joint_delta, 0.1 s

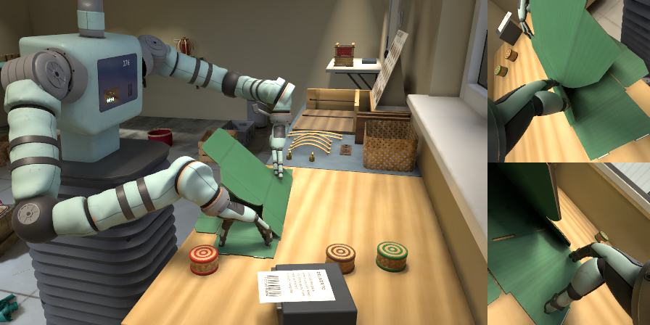R joints 22 38 -18 106 59 -76 38, 496 -212 814, 1 14 -99, 95 30 5, 81, tips 12 -11 103, 18 89 104, 4 90 105. L joints 58 46 -49 92 104 -98 1, 494 172 865, -7 37 -92, -20 90 38, 48, tips 12 -62 88, 16 -116 86, 3 -130 85. Torso joints 246. Base. Camera 702 -930 1279, -26 90 -35, 96 26 -2

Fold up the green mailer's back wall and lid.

R505495493479507499496500t503504501i500500500m499503501 L504497497492503495496501t500500500i511498498m500500500 T499 B500500500
